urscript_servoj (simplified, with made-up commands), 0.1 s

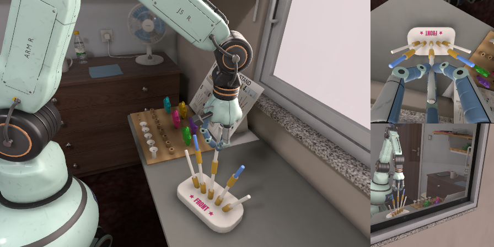R joints 47 13 107 9 55 -103, 302 -314 257, 0 2 -100, 62 78 2, 5, tips 0 -11 146, 8 4 146, -10 5 146. Torso joints 258. Base. Camera -148 -546 652, 66 51 -56, 62 -78 3
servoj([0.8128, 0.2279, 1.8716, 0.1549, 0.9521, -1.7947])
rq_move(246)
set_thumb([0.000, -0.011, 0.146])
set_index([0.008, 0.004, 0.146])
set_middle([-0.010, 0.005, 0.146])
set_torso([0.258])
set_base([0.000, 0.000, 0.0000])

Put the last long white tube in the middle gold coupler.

servoj([0.8108, 0.2382, 1.8833, 0.1574, 0.9290, -1.7968])
rq_move(255)
set_thumb([0.000, -0.004, 0.142])
set_index([0.000, 0.001, 0.141])
set_middle([-0.002, -0.001, 0.141])
set_base([0.000, 0.000, -0.0001])
